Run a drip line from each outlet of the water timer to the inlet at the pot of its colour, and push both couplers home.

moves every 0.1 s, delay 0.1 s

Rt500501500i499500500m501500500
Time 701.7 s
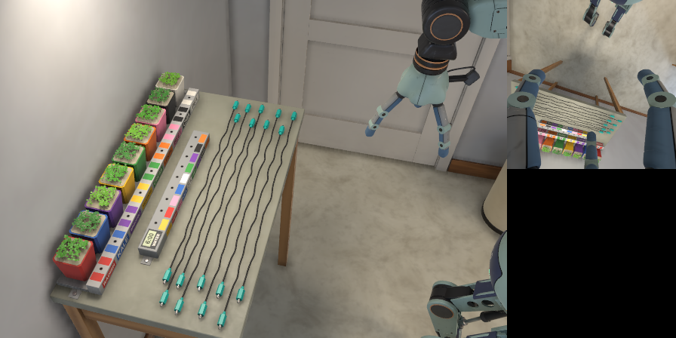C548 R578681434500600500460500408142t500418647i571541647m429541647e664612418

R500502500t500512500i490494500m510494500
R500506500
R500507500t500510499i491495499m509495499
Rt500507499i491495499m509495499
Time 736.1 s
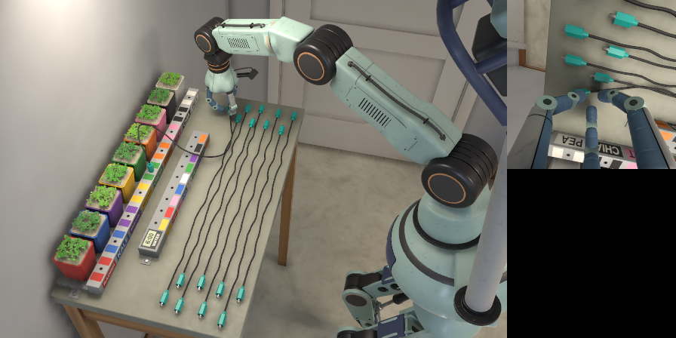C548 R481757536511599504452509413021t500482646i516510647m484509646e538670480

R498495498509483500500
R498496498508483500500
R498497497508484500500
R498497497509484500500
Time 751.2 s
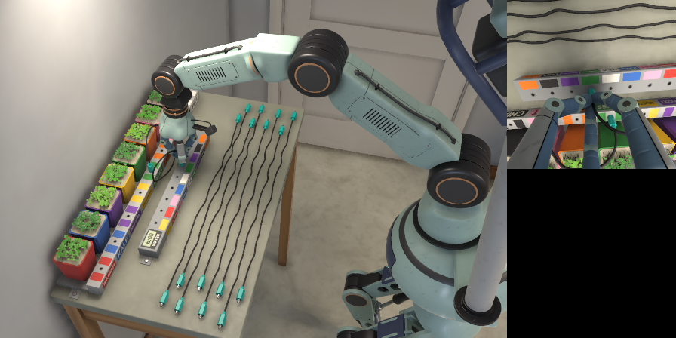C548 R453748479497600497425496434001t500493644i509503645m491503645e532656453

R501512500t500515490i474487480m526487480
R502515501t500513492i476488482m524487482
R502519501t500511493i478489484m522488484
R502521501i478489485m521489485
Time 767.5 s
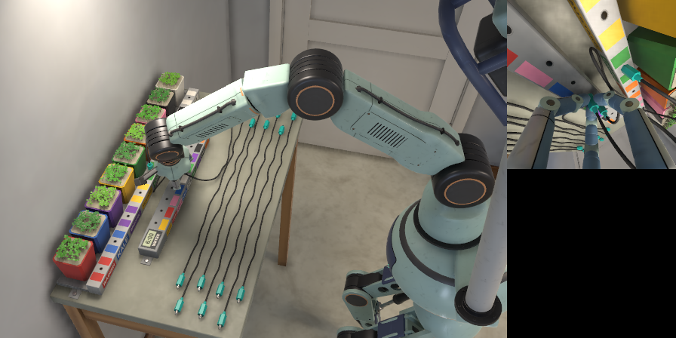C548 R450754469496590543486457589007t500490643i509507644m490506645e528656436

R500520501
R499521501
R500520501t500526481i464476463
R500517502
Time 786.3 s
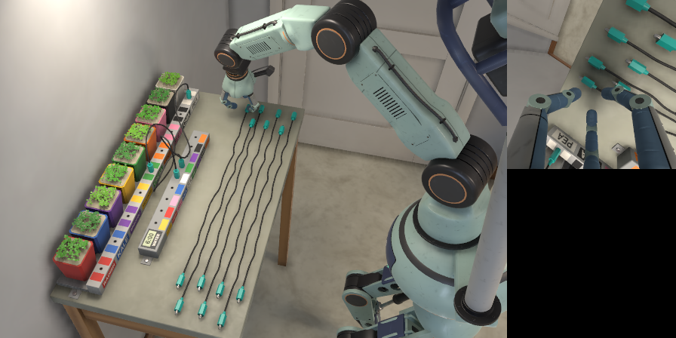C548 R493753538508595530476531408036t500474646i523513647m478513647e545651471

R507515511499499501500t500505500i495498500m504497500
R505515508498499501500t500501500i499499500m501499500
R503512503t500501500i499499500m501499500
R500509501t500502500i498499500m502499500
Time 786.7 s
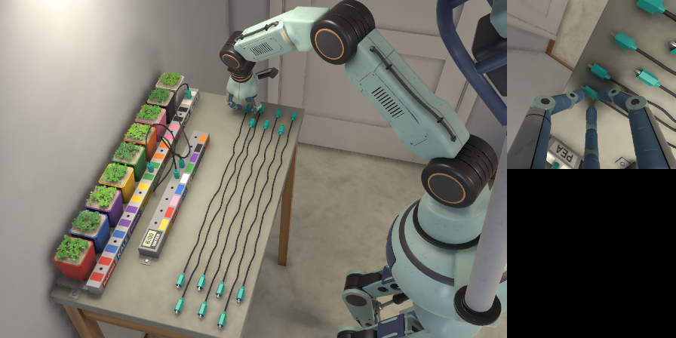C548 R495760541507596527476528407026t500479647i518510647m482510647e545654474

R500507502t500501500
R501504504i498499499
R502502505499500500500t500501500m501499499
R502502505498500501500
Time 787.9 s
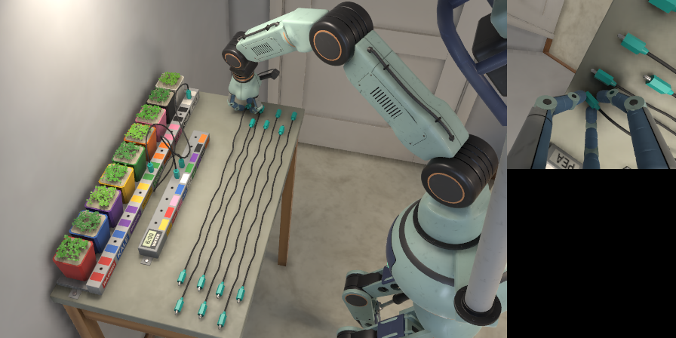C548 R496762544507596528476529407016t500484646i513508645m486508645e545655476

R500501501506500498500t500504499i495497498m504498499
R500500501504500499500t500505498i494496497m505497498
R500498500t500506498i492495496m507496497
R499493497t500506497i491495496m508496496
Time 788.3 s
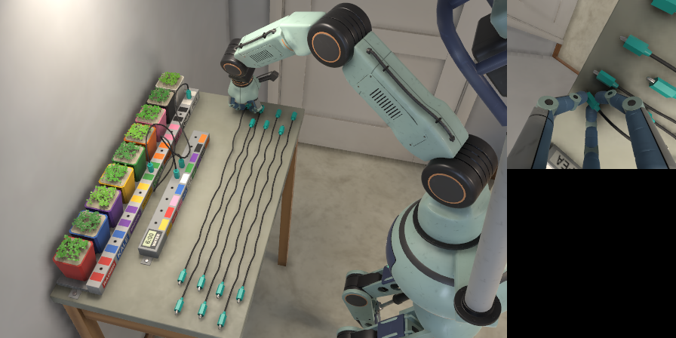C548 R496762545509593535477536410013t500485645i512507645m487507645e544654474

R498488493t500506497i491495495m509496495
R498484491t500506497i490495495m510495495
R498484491t500506497i489494494m511495494
R498490495t500507497i488494493m512495494
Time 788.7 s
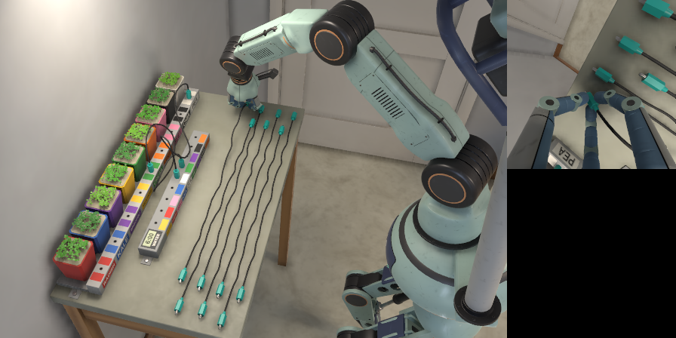C548 R495756542509593535477537410011t500487645i512506645m488506644e546650471

Rt500508496i487494492m513495493
R500500500t500509496i486493492m514494493
Rt500509495i485493491m515494491
R500498499t500510495i484492491m516493491
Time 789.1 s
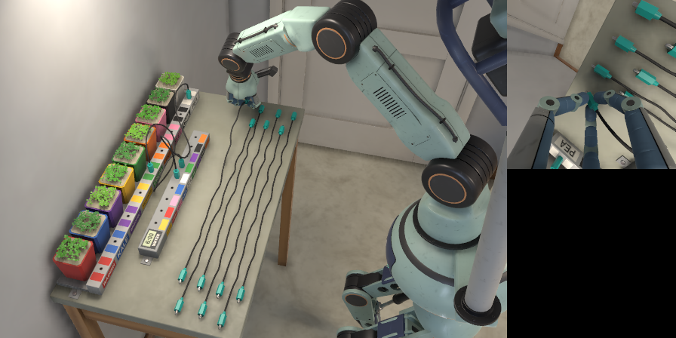C548 R495755541509593535477536410010t500487644i511506644m488505644e546650471

R498491498498501500500t500511494i483492490m517493490
R495481495496502501500i482492489m518492489
R491468490493503502500t500512493i481491488
R488459484489505503500t500513493i480491487m520491487
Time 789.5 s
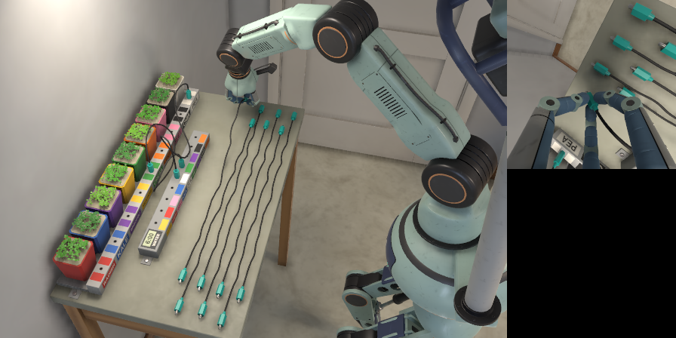C548 R494749539509595531474533409009t500488644i511506644m489505644e547648470

R482454478485507504500i479490487m521491487
R478456473483507505500t500514493i478489486m522490486
R473462468481508506500t500514492i477489485m522490485
R470467462480508507500t500515491i477488483m523490484
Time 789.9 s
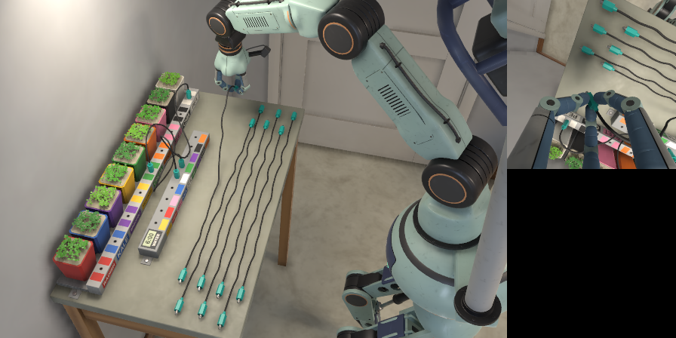C548 R485730528504599510464510407009t500488644i511506644m489505644e548646469

R468477459481508508500i476488482m524489483
R466487457481509509500t500516490i475488481m525489482
R465497455481509509500t500517490i474487481m526488481
R465507454482508509500
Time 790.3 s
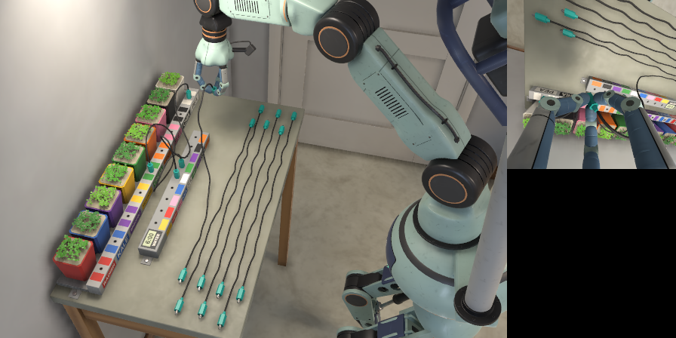C548 R473722512494599486455484412008t500488644i511506644m489505644e546648469

R467520458483508509500t500518489i473486479m528488479
R471530463485507509500t500519488i472486478m528487478
R480536474488506508500i471486477m529487477
R489537484492504506500t500520487i470485476m530486476
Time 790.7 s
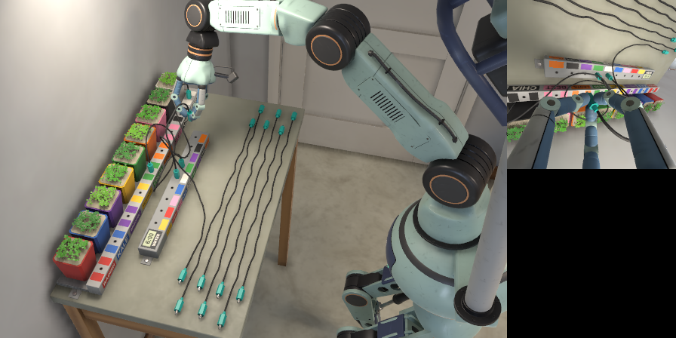C548 R457730492477590463449456426008t500489644i511506644m489505644e541653468

R495531492496502503500
R498521497498501501500t500521486i469485474m531486475
R500511499t500522486i468484473m532485474
R500504500t500522485i468484472m533485473
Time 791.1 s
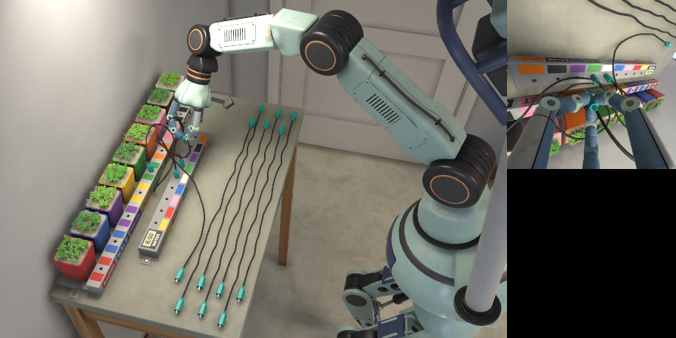C548 R455741489472587458449450430008t500489644i510506644m489505644e540656469

Ri467483471m533485472
Rt500523484i466483469m534484470
hold
Rt500524483i465482467m535483468
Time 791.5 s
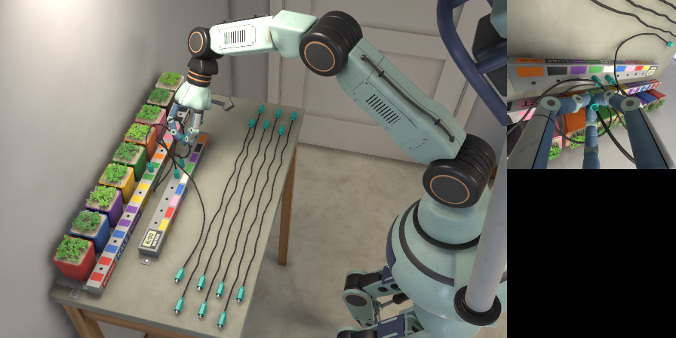C548 R455742489472586458449450430007t500489643i510506644m489506644e540656469

hold
Rt500525482i464481465m536483466
R500501500501500500500i463481464m537483465
R499508500504500498500t500526481i463481463m537482464
R497515500506500496500
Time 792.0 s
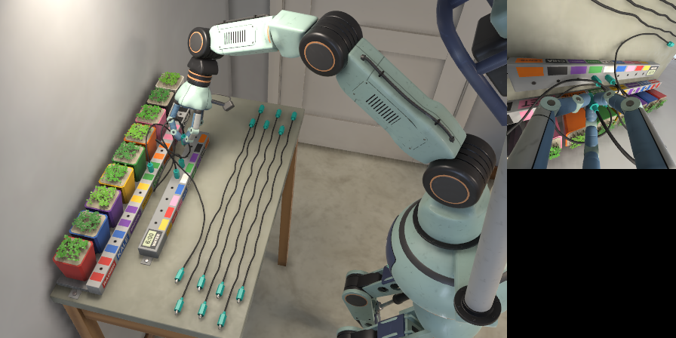C548 R455742489472587459449450430007t500490643i510506644m489506644e540656469

R497519500506499496500
R498518501505499497500
R501514500
R503510499
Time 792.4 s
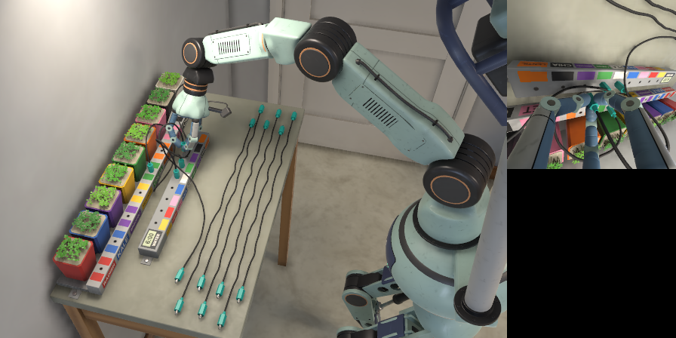C548 R454750489478591466447459426007t500490643i510506644m489506644e536659468

R505505499
R505501498m538482463
R502499499
R498500501
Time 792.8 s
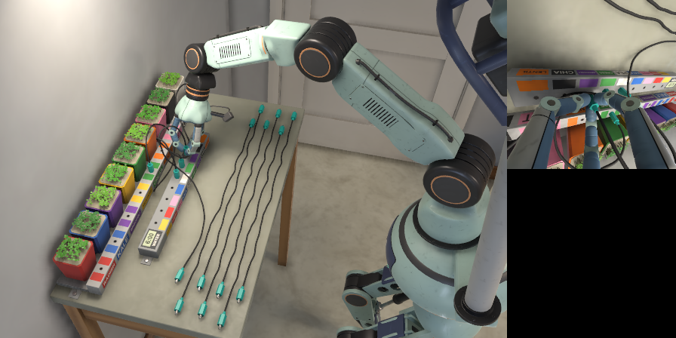C548 R456752489477591466447459425007t500490643i510506644m490506644e537658467

R497503502
R498506501t500525482i462481462
R500508500
R500511500t500527479i464478464m536479465
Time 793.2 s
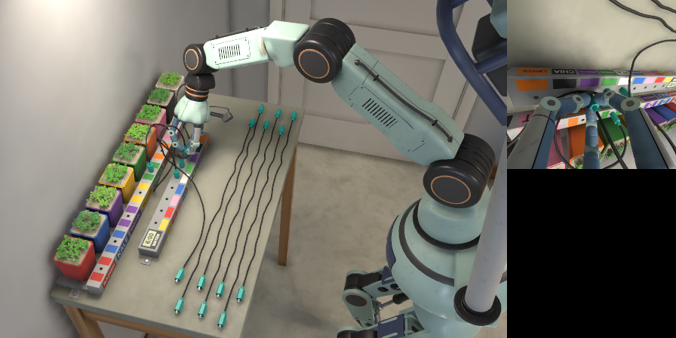C548 R455753489477591466447459425007t500490643i510507644m490506643e536660468

R500511500
hold
hold
hold
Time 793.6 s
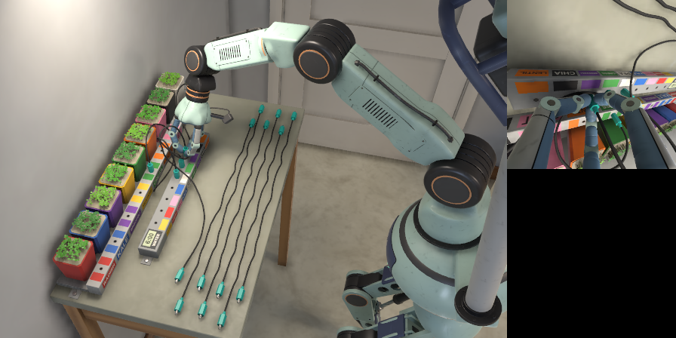C548 R455753489477591466447459426007t500491642i510507643m489506643e536660468

hold
R500513499
R500517499
R500520499
R500523498t500525483
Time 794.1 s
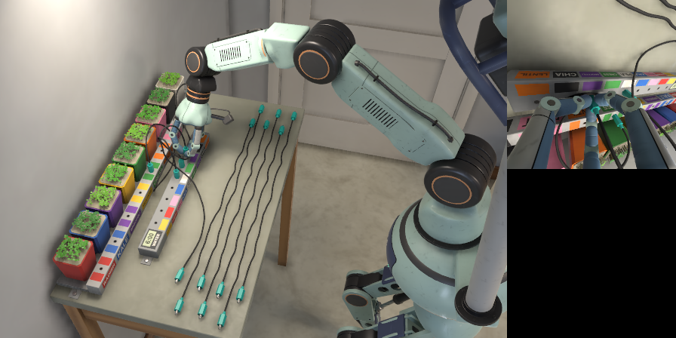C548 R456755489476591466448459426006t500493640i509509643m489506644e536661468

hold
hold
R499511498
R499505499
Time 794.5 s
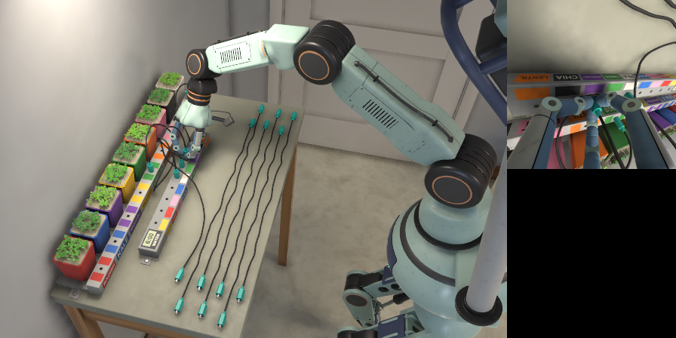C548 R456756489476591466448459425006t500494640i509510644m489507644e536661468

R499502499
R499500500
R499500500
hold
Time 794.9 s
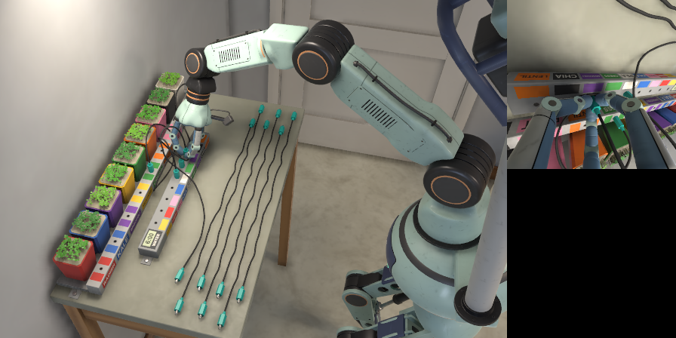C548 R456755489477591466447459425006t500493641i510509644m489506644e536661468

hold
Rt500521485i467478468m534481468
R500501500t500506495i482487486m519489486
R500500500t500488503i504499499m497502499
R500498500t500482505i513504502m489507502
R500497501t500481506i514506503m488508503
R501496501t500481506i513506503
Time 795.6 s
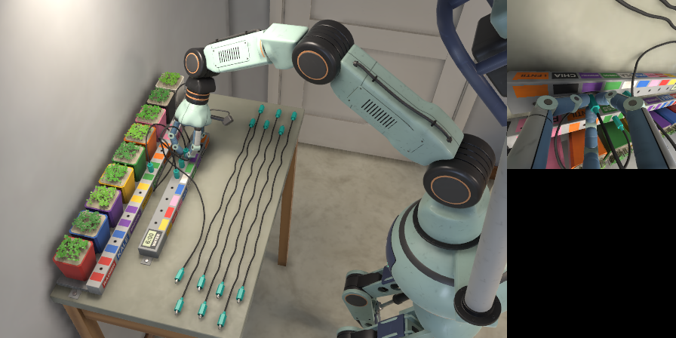C548 R455754489477591466447459425021t500484643i516509645m483510645e536660468

R501492501t500484505i506503502m496502501
R501487502t500486504m499500500
R501482502t500491502i499500500m501500500
R501477500500501500500t500501500i498499499
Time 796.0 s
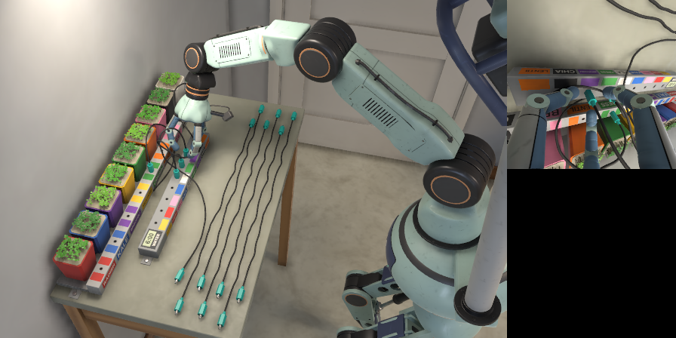C548 R456751490477591466447459425042t500468648i525514647m477513647e537659468

R501470495501504499500t500507499
R501465490502509498500t500508498
R501466482503516497500i499500500
R502469476504523496500
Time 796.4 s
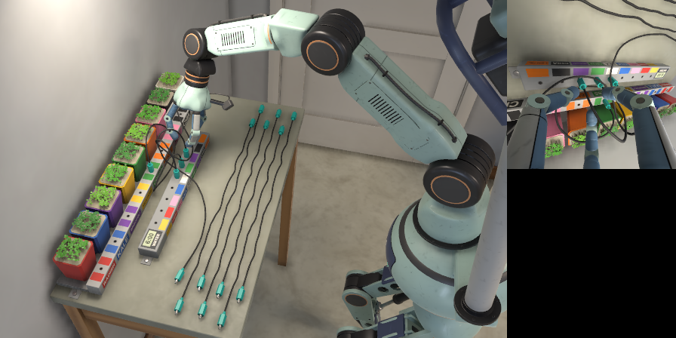C548 R456738488476592469442461429038t500472647i523513646m478513647e541651464

R502474472505525495500
R502480471504525495500
R502485471503525494500
R502488471503526494500
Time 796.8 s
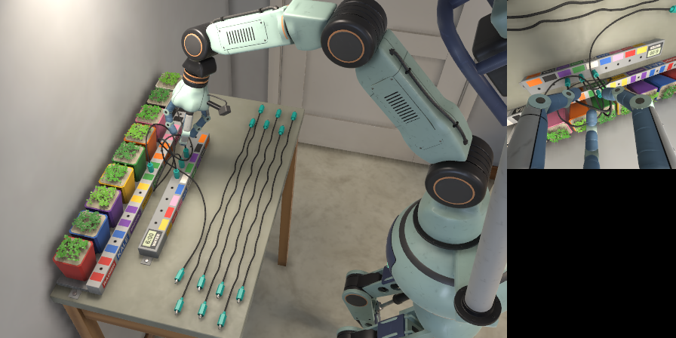C548 R457726475474596486415471456037t500473647i523513647m478513647e548636450

R501490470502526494500
R501492469501526493500
R501494470501526493500
R501495471500526493500
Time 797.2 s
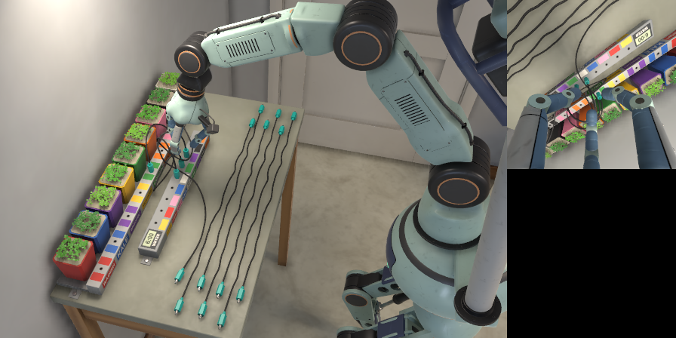C548 R458723464479598496403479486037t500473647i523513647m478513647e550633443

R502497472499526493500
R501499472499526494500
R501500472498526494500
R501501472498526494500
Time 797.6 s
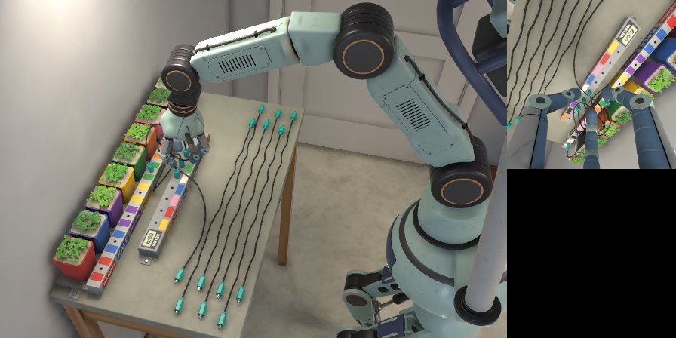C548 R459721452489599502404489524037t500473647i523513647m478513647e548634438

R501502472497525494500
R501503472496526494500
R501504473496526495500
R501506473496525495500
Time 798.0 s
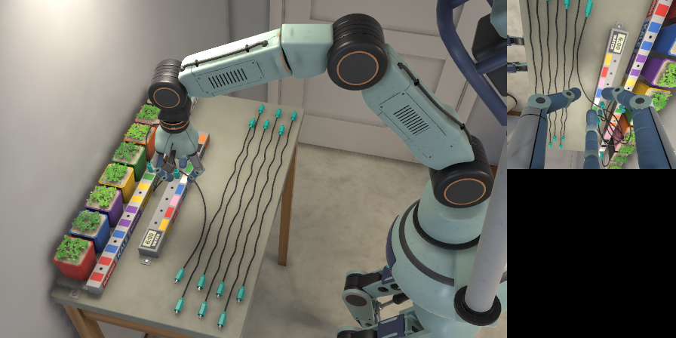C548 R459722438500600500422500563037t500473647i523513647m478513647e543637433

R502507473495525496500
R502508473494526496500
R502510474494526497500
R502513474494526497500
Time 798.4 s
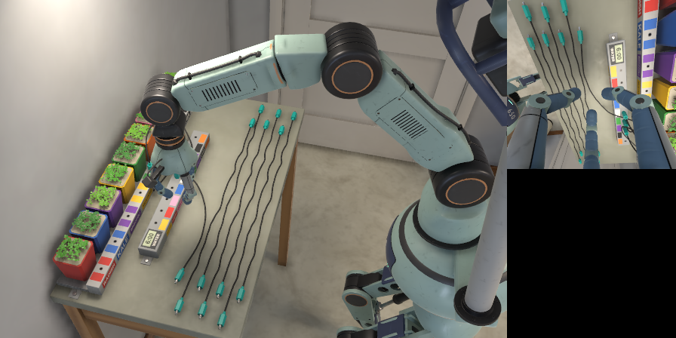C548 R460725427504600493448508585037t500473647i523513647m478513647e542639431

R502515474493526498500
R502518475493526499500
R502521477493525499500
R502525479493525500500
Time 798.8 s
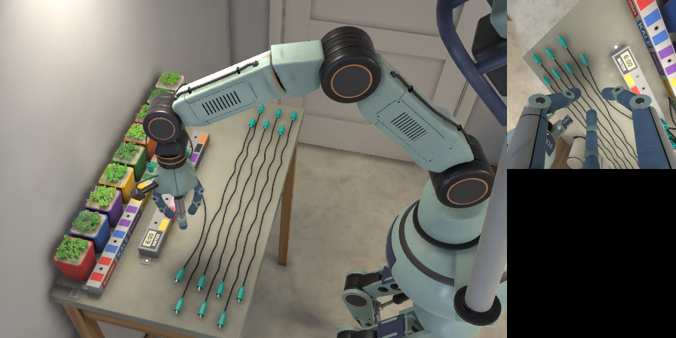C548 R461732415502598481489519597037t500473647i523513647m478513647e541640429

R502530483494525500500
R502532486494524501500
R502530491495519501500
R501525495496513501500
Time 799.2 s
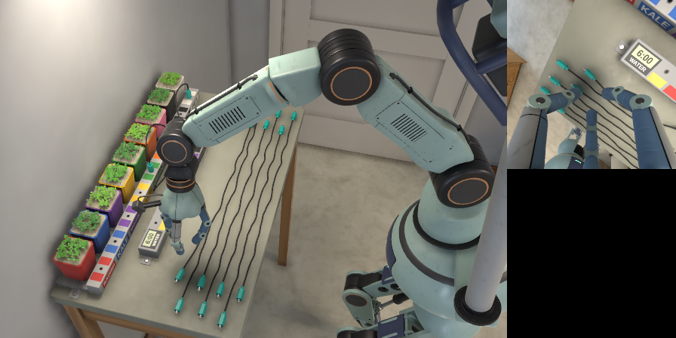C548 R462745407493596472524528593037t500473647i523513647m478513647e540640428

R500519498498507501500
R500514499
R501508500
hold
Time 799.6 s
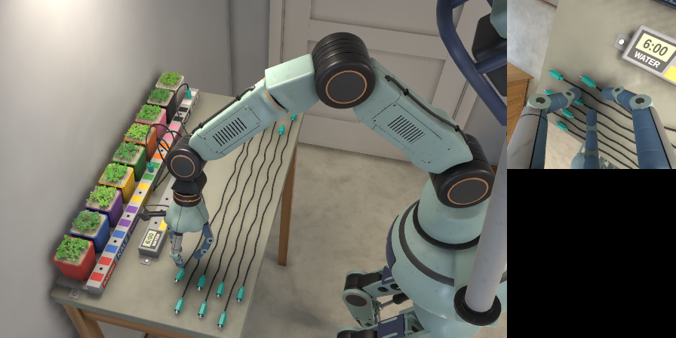C548 R462752406490595471532531590037t500473647i523513647m478513647e539642428

R500500500
hold
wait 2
R496506495501500500500t500505500i496498500m505497500
R492512491501499500500
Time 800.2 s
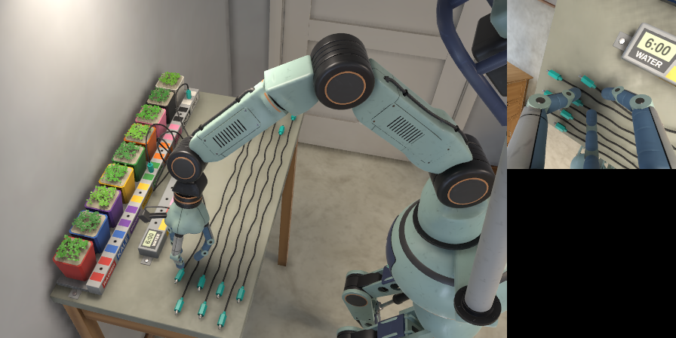C548 R461753406490595471532531590036t500474647i523513647m478513647e538643428

R491515490501499499500t500505500i496497500m505497500
R493514492502499499500i498499500m501499500
R496513495i498499499m502499499
R499510498t500502500i497499500m501499500
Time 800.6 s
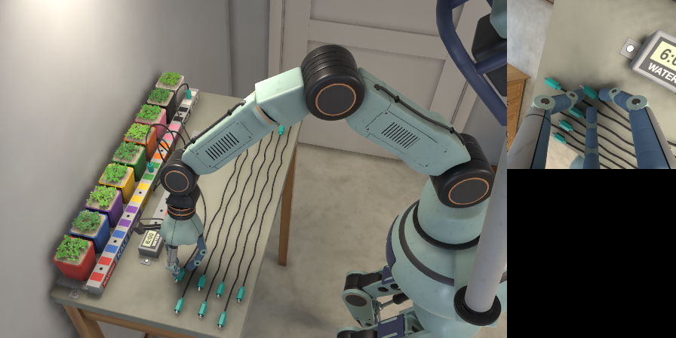C548 R458759403491596473531528591026t500479647i519511647m483510647e534647426

R499506498t500501499i499499499m502499499
R499504497t500501500i499499500
R499503496501500500500m502499500
R499502495502500500500m501499500
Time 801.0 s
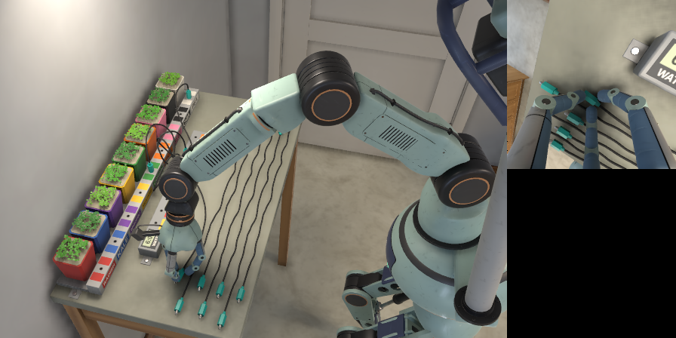C548 R458762401491596473531528591022t500481646i517509646m484509646e533649425

R499502496502500499500
hold
R500501500501500500500m499500500
hold
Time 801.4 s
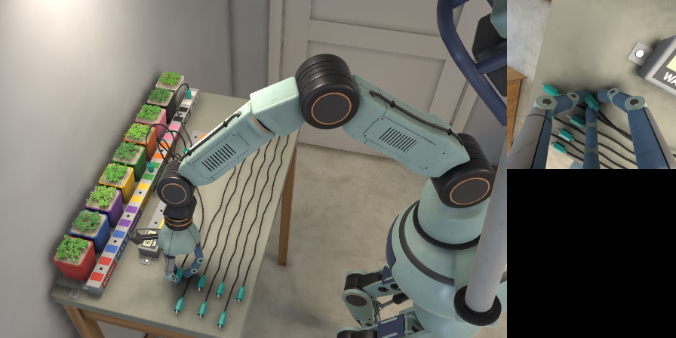C548 R457762400492597475531526592021t500481646i516509646m485509646e532650424

hold
R500502499497500501500i496498500m504498500
R500502499493500502500
R499501499493500502500m504498500
